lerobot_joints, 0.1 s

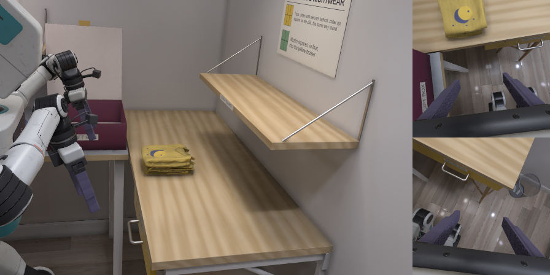R joints 124 60 -85 137 -71 97 -119, 332 -215 948, 30 -1 -95, 28 -96 9, 100. L joints 125 60 -83 132 -70 99 -106, 345 218 971, 31 -1 -95, -2 -100 0, 100. Torso joints 208. Base. Camera 346 -1172 1504, 27 89 -36, 96 -26 9
{"right_j1.pos": 123.9, "right_j2.pos": 60.3, "right_j3.pos": -85.0, "right_j4.pos": 136.9, "right_j5.pos": -70.6, "right_j6.pos": 97.3, "right_j7.pos": -118.9, "right_grip.pos": 78, "left_j1.pos": 124.6, "left_j2.pos": 59.8, "left_j3.pos": -83.2, "left_j4.pos": 132.3, "left_j5.pos": -69.5, "left_j6.pos": 99.3, "left_j7.pos": -106.1, "left_grip.pos": 78, "t1.pos": 207.6, "forward.pos": 0.0, "left.pos": 0.0, "turn_left.pos": 0.0}

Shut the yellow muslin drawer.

{"right_j1.pos": 124.7, "right_j2.pos": 61.2, "right_j3.pos": -84.7, "right_j4.pos": 136.9, "right_j5.pos": -70.0, "right_j6.pos": 98.3, "right_j7.pos": -116.6, "right_grip.pos": 78, "left_j1.pos": 124.8, "left_j2.pos": 60.0, "left_j3.pos": -82.9, "left_j4.pos": 132.7, "left_j5.pos": -68.9, "left_j6.pos": 99.6, "left_j7.pos": -105.8, "left_grip.pos": 78, "t1.pos": 207.6, "forward.pos": -0.1, "left.pos": 0.0, "turn_left.pos": 0.0}
